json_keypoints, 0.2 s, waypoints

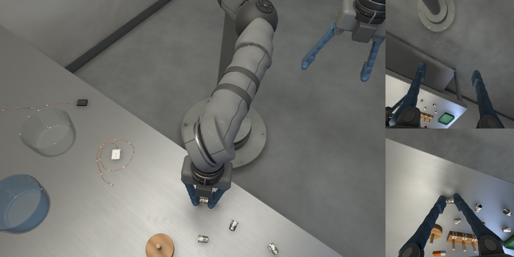R 683 -317 22, 7 -2 -100, 37 93 1, 22. L 489 45 203, 0 0 -100, 47 88 0, 124. Camera 897 -393 692, -53 11 -84, 20 98 0
{"right": {"points": [674.8, -315.2, 141.9, 675.0, -336.8, 22.1, 690.3, -298.0, 22.4]}, "left": {"points": [488.7, 45.1, 323.3, 522.2, 108.6, 203.2, 455.2, -18.8, 203.3]}}

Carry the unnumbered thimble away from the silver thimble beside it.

{"right": {"points": [674.6, -316.4, 135.9, 673.3, -343.2, 16.0, 691.5, -293.7, 16.4]}, "left": {"points": [488.9, 44.8, 323.2, 522.5, 108.5, 203.2, 455.4, -19.0, 203.2]}}
